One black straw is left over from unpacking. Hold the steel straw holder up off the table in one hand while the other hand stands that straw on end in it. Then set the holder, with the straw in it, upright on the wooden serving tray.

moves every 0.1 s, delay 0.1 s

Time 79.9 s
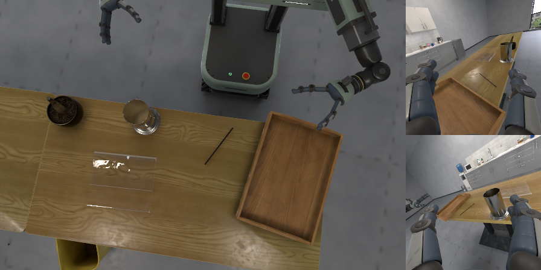C581 R422724376535507407414541470126t500425646i512574647m488574647e425715437 L581723305411507455459528587126t500575645i512426647m488426647e626716355

R500499500
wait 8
R500500499 L500499499t500499500i500501500m500501500
R501502496500500501500 L498501499499502499500t500488500i500512500m500512500
R501506492501501502500 L495503498497504497500i500512500m500512500
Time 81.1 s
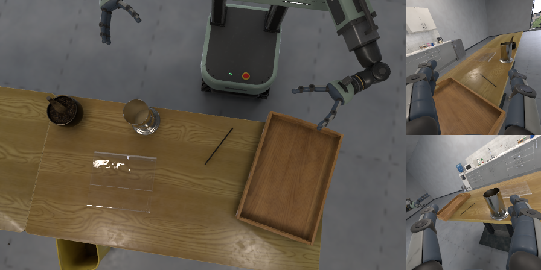C581 R422724376535507407414540470126t500425646i512574647m488574647e425716437 L581723305411507455459528587125t500572646i512429647m488429647e626716355

R502512485502501504500 L490507497494509493500t500489500i500511500m500511500
R503518478503502507500 L485510496491512490500t500493500i500511500m500511500
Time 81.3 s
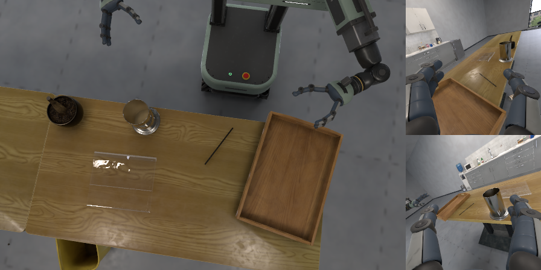C581 R422725374535508407413539471126t500425646i512574647m488574647e426716435 L579724305409508458463532587108t500563646i512438647m488438647e626716353

R504525471503502509500 L481512496489515488500t500494500i500511500m500511500
R505529466504503511500 L479513495488517487500t500495500i500511500m500511500
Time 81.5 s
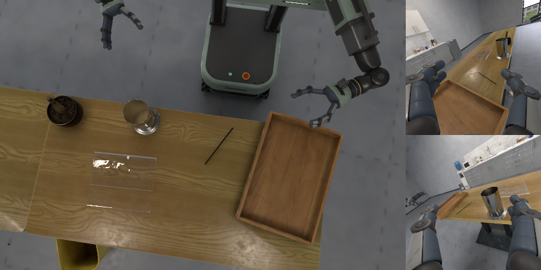C581 R423729369533511406411536472126t500425646i512574647m488574647e427718432 L576726304407512465472539588097t500559646i512445647m488445647e625716349

R505532463504504512500 L478514495488517487500t500494500i500511500m500511500
R505533462504504512500 L478514495488518486500t500493499i500511495m500511495
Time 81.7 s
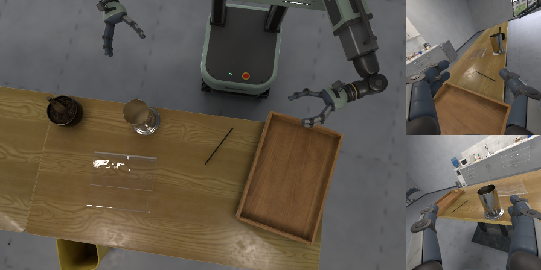C581 R424734364531515406408530475126t500425646i512574647m488574647e428720428 L573729304405517473484547587088t500556646i512451647m488451647e623715344

R505533462504504512500 L478514495488518486500t500492499i500511491m500511491
R505533462504503512500 L478513495488518486500t500491500i500513485m500513485
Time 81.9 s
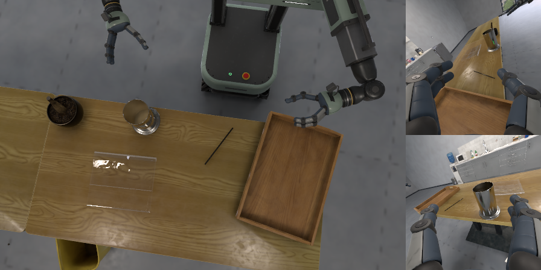C581 R424738359528518406406526477126t500425646i512574647m488574647e429721425 L570731303404521479493552585077t500552646i512458644m488458644e622715341

R505533462505504512500 L478513495488517486500t500491496i500504493m500504493
R505533461505504512500 L478513496488517487500t500491493i500504493m500504493
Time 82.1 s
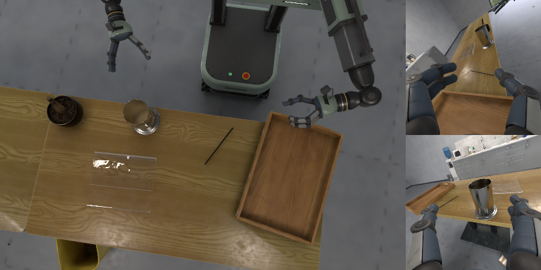C581 R425745351525523406404519479126t500425646i512574647m488574647e432725418 L566734303405529489509559580062t500546645i512466634m488466634e618713333

R506533462505504512500 L477514496488517487500t500491489i500502496m500502496
R505532462504503512500 L477514496488517487500t500493491
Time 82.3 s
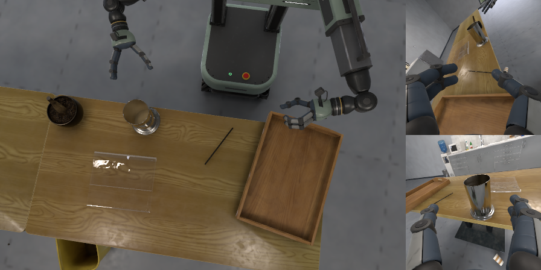C581 R426751345521527406402513482126t500425646i512574647m488574647e434727413 L562736302407535496521563575054t500539639i512467632m488467632e614712329

R505530465504503511500 L477513495487518486500
R504527469503503510500 L477513495487518486500t500497496
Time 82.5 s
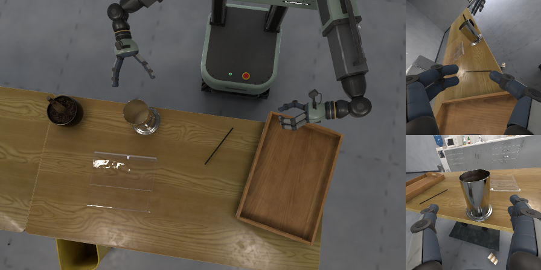C581 R426755340518530406402508483126t500425646i512574647m488574647e435729411 L559738302409540501529565570050t500536634i512468631m488468631e612712327

R504521476503503507500 L477513495488518486500t500497496
R503514484502502505500 L477513496488517486500t500499502i500502500m500502500
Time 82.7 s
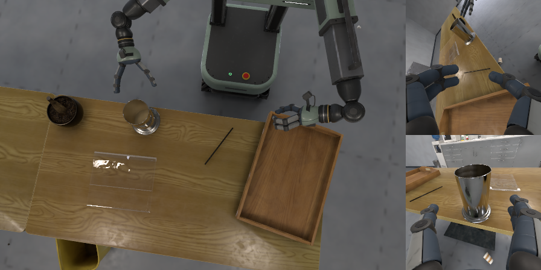C581 R427760335515532407401503485126t500425646i512574647m488574647e437731406 L555740301412548506542568561048t500534632i512468630m488468630e607710323

R501507491 L477513496488517487500t500501501i500499500m500499500
L477513497487517487500t500500499i500501500m500501500
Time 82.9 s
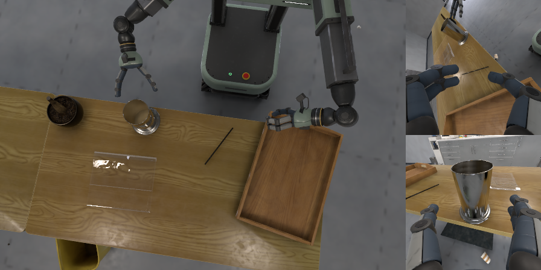C581 R427762332513534407401501486126t500425646i512574647m488574647e438733403 L552743301417555511552568552047t500534632i512469630m488469630e602709319

L477513496487517486500t500499497i500499500m500499500
L476513496487517486500
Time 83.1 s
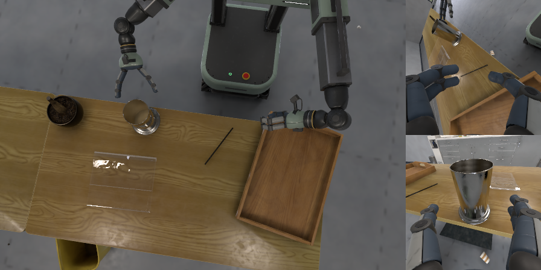C581 R427763332513534407401500486126t500425646i512574647m488574647e438733402 L547746300424564516564566539047t500533631i512469630m488469630e593706316

L476513496488517486500
L476513497488517486500
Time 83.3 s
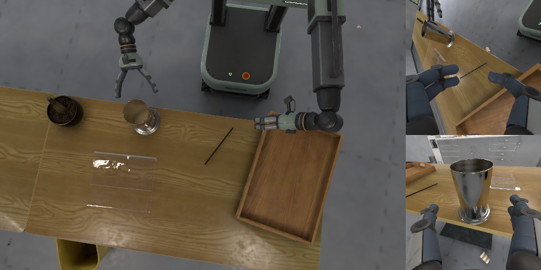C581 R427763332513534407401500486126t500425646i512574647m488574647e438733402 L544748300430569517570564530047t500533630i512469630m488468630e590706315

L476513497488517487500
L476513497488517487500
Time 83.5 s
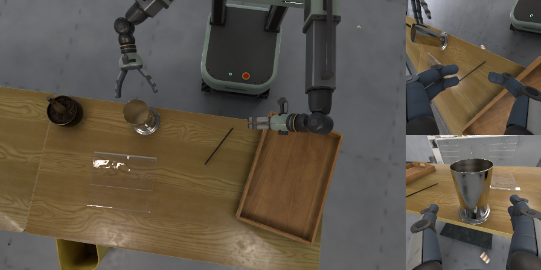C581 R427763332513534407401500486126t500425646i512574647m488574647e438733402 L541750299437575519578560519047t500533630i512468630m488468630e583704313

R501499500 L476514497488518487500
L477514497487518486500
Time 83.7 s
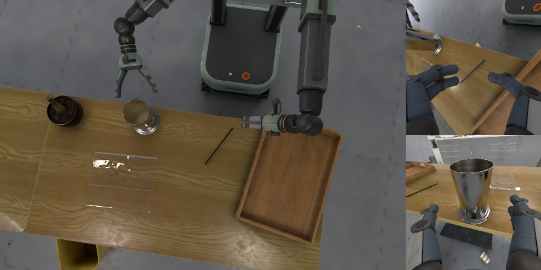C581 R427763332513534407401500486126t500425646i512574647m488574647e438733402 L536753299446582519584554504047t500533630i512468630m488468630e572703311

L477514497487518486500
L477514497487517486500
